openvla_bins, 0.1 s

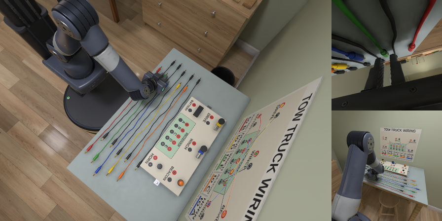R -11 -179 906, 45 -45 77, -80 -58 13, 14. Base. Camera 831, 7 -31 -95

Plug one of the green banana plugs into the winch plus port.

128 129 130 128 128 128 34 128 128 128
